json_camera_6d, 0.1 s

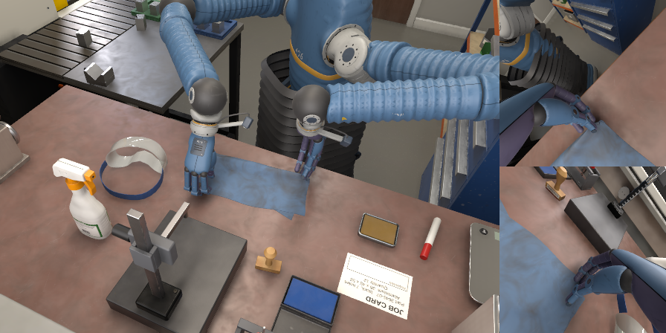R -108 38 992, 1 55 84, -30 80 -52, 28, tips 15 19 144, 23 61 141, 6 63 141, -11 65 138. L 150 15 1009, -19 86 47, -40 37 -84, 0, tips 15 -31 144, 22 -43 142, 7 -43 143, -10 -41 138. Camera 769, 4 -69 -73
{"right": {"position": [-0.108, 0.038, 0.992], "rotation": [0.954, 0.243, -0.174, -0.298, 0.802, -0.517], "gripper": 0.028, "thumb": [0.015, 0.019, 0.144], "index": [0.023, 0.061, 0.141], "middle": [0.006, 0.063, 0.141], "ring": [-0.011, 0.065, 0.138]}, "left": {"position": [0.150, 0.015, 1.009], "rotation": [0.898, 0.343, -0.274, -0.398, 0.373, -0.838], "gripper": 0.000, "thumb": [0.015, -0.031, 0.144], "index": [0.022, -0.043, 0.142], "middle": [0.007, -0.043, 0.143], "ring": [-0.010, -0.041, 0.138]}}

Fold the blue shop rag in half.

{"right": {"position": [-0.112, 0.049, 0.985], "rotation": [0.954, 0.243, -0.174, -0.299, 0.802, -0.517], "gripper": 0.032, "thumb": [0.015, 0.018, 0.144], "index": [0.023, 0.066, 0.142], "middle": [0.006, 0.065, 0.142], "ring": [-0.011, 0.066, 0.138]}, "left": {"position": [0.150, 0.015, 1.009], "rotation": [0.898, 0.343, -0.274, -0.398, 0.373, -0.838], "gripper": 0.000, "thumb": [0.016, -0.048, 0.143], "index": [0.020, -0.037, 0.138], "middle": [0.006, -0.037, 0.140], "ring": [-0.010, -0.041, 0.138]}}
